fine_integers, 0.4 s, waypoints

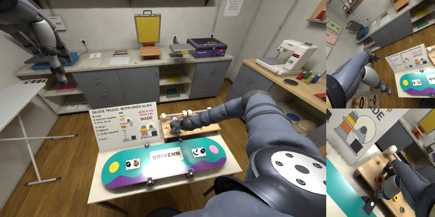R 516 -332 921, 0 0 -100, 100 5 0, 19, tips 17 23 107, 17 71 108, 7 44 74, -10 40 66, -21 39 60. L 468 49 1504, 0 0 -100, -100 0 0, 96, tips 15 12 123, 21 -106 124, 4 -106 125, -13 -107 122, -28 -104 102. Base. Camera 123 -38 1629, 64 -33 -70, -46 -89 0
51606,-33208,92135,21689,22720,5,1925,1664,2301,10671,1679,7093,10792,654,4360,7413,-957,3991,6588,-2145,3897,5968,46785,4869,150421,22220,-22190,4,9600,1506,1199,12309,2108,-10565,12424,399,-10618,12530,-1252,-10690,12154,-2813,-10437,10222,0,0,0

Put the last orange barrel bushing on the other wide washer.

51651,-33177,90428,21689,22716,12,1079,1745,2707,10669,1756,6208,10790,655,4361,7423,-960,3982,6585,-2128,3899,5976,46818,4843,150406,22219,-22190,-2,9600,1505,1199,12308,2108,-10564,12424,399,-10618,12530,-1252,-10690,12154,-2813,-10437,10222,-9,0,-1
